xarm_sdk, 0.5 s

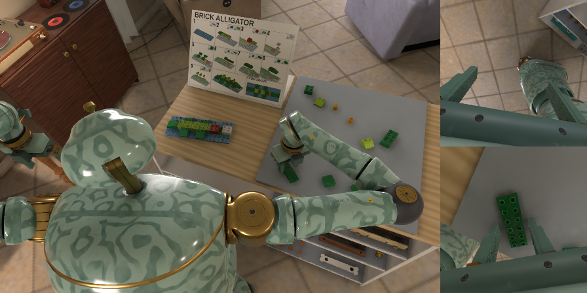R 412 -359 36, 1 0 -100, 42 -91 1, 44. L 335 353 196, 0 0 -100, 0 -100 0, 110. Base. Camera -65 -246 857, 56 12 -82, 5 -99 -11
right.set_servo_cartesian([412.3, -359.1, 36.4, 179.7, -0.6, 24.7])
right.set_gripper_position(343)
left.set_servo_cartesian([335.0, 353.4, 196.4, -180.0, 0.0, 0.1])
left.set_gripper_position(850)
base.move(0.0, 0.0, 0.0)

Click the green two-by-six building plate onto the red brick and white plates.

right.set_servo_cartesian([412.6, -359.7, 24.1, 179.6, -0.8, 24.7])
left.set_servo_cartesian([334.9, 353.4, 196.5, -180.0, 0.0, 0.1])
